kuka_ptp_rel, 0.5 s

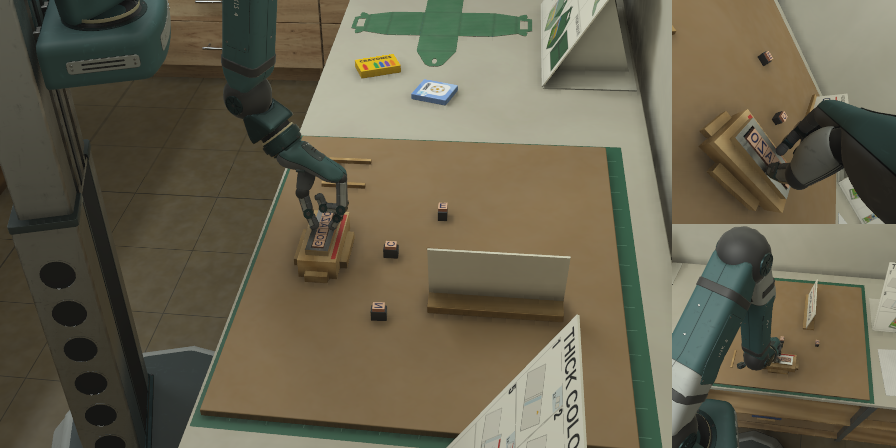R joints 39 55 135 -50 -28, 368 -255 72, -9 -29 -95, 95 -30 1, 5, tips 15 32 124, 15 61 125, 6 44 75. Torso joints 841. Base. Camera 282 -1461 960, 7 80 -59, 99 -13 -6

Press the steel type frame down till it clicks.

PTP_REL {A1 0.00, A2 0.83, A3 -0.55, A4 -0.24, A5 -0.01}
GRIP(0.0)
SET_thumb({thumb_x 0.6, thumb_y 6.0, thumb_z -0.9})
SET_index({index_x 1.0, index_y -5.1, index_z -1.1})
SET_middle({middle_x 0.1, middle_y 0.2, middle_z -5.0})
